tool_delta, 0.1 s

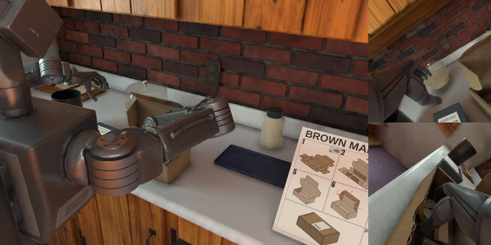R -173 673 988, 0 100 0, -81 0 58, 65, tips 12 1 104, 17 78 105, 3 78 106, -11 79 102, -23 78 91. L -306 444 1100, 36 91 22, -44 37 -82, 54, tips 12 -6 105, 18 -72 106, 3 -73 106, -10 -73 102, -23 -75 91. Base. Camera 1589, 0 46 89, 100 0 0

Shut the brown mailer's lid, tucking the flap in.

R500500494t500500500i500500500m500500500r500500500l500500500 L511500496499499502500t500500500i500500500m500500500r500500500l500500500 B500500500
